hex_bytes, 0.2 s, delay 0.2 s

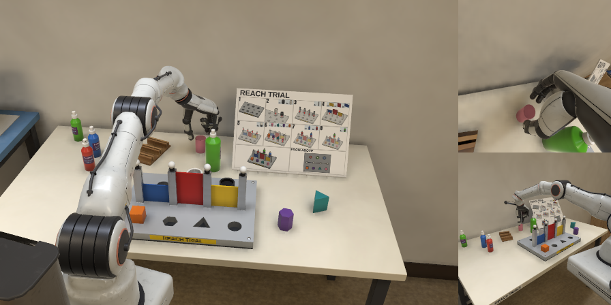R -91 891 1469, 0 100 1, 82 -1 58, 59, tips 21 26 177, 34 106 178, 9 107 178, -14 57 94, -31 55 84. Base. Camera 1736, 1 56 83, 100 -2 0

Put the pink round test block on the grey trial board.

7FC7FD876800800800AAF80181D8008007D48008007DE800800800800800800800800800800
